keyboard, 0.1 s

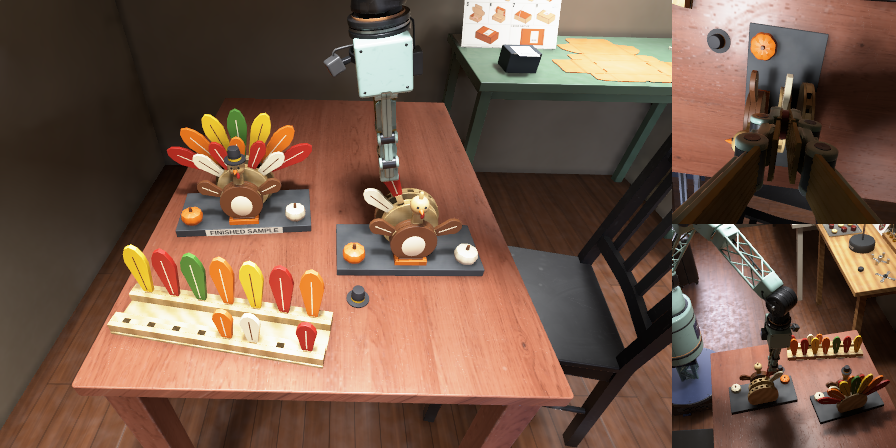R 104 404 629, 16 99 0, -1 0 100, 6. Base. Camera 616, 1 65 76, 100 -2 0

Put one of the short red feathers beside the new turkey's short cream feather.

> d2 f3 x6
